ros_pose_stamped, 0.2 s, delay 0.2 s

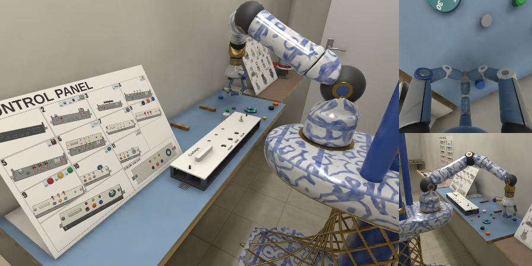R 502 -282 36, 0 0 -100, 94 34 0, 13, tips 0 -15 131, 12 7 130, -12 7 131. Base. Camera 72 783 433, 44 -76 -48, -86 -51 3
pose: {position: {x: 0.5021, y: -0.2820, z: 0.0363}, orientation: {x: 0.573, y: 0.820, z: 0.000, w: 0.000}}
gripper: {position: 0.0130}
thumb: {thumb_x: 0.0000, thumb_y: -0.0154, thumb_z: 0.1311}
index: {index_x: 0.0121, index_y: 0.0068, index_z: 0.1304}
middle: {middle_x: -0.0124, middle_y: 0.0071, middle_z: 0.1306}
base: {forward: 0.0000, left: 0.0000, turn_left: 0.000}

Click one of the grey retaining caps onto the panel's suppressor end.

pose: {position: {x: 0.4820, y: -0.1964, z: 0.0852}, orientation: {x: 0.565, y: 0.825, z: -0.001, w: 0.000}}
gripper: {position: 0.0000}
thumb: {thumb_x: 0.0000, thumb_y: -0.0105, thumb_z: 0.1280}
index: {index_x: 0.0057, index_y: 0.0031, index_z: 0.1255}
middle: {middle_x: -0.0057, middle_y: 0.0028, middle_z: 0.1259}
base: {forward: 0.0001, left: 0.0000, turn_left: 0.000}
